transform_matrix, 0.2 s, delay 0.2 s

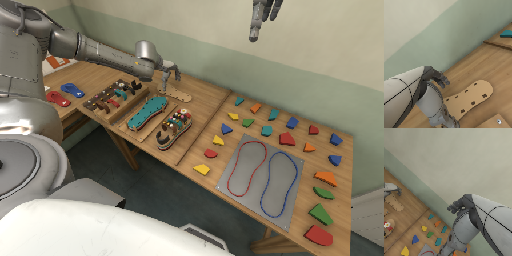R 546 69 437, 0 0 -100, 100 0 0, 104, tips 9 -10 133, 25 112 135, 7 113 135, -11 113 131. L 718 414 57, 2 0 -100, -99 14 -2, 87, tips 10 1 134, 26 -102 135, 7 -102 136, -11 -43 71. Base. Head 24 52. Camera 125 33 577, 56 25 -79, 41 -91 0
right matrix: 0.000 1.000 -0.002 0.546 1.000 0.000 -0.002 0.069 -0.002 -0.002 -1.000 0.437; gripper: 0.104; thumb: 0.009 -0.010 0.133; index: 0.025 0.112 0.135; middle: 0.007 0.113 0.135; ring: -0.011 0.113 0.131
left matrix: -0.137 -0.990 0.018 0.718 -0.991 0.137 0.000 0.414 -0.003 -0.018 -1.000 0.057; gripper: 0.087; thumb: 0.010 0.001 0.134; index: 0.026 -0.102 0.135; middle: 0.007 -0.102 0.136; ring: -0.011 -0.043 0.071
base: 0.000 0.000 0.000
head: 0.422 0.902

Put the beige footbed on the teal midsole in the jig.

right matrix: 0.000 1.000 -0.002 0.546 1.000 0.000 -0.004 0.069 -0.004 -0.002 -1.000 0.437
left matrix: -0.155 -0.988 0.024 0.721 -0.988 0.155 0.000 0.414 -0.003 -0.023 -1.000 0.042; gripper: 0.088; thumb: 0.010 0.002 0.134; middle: 0.007 -0.103 0.136
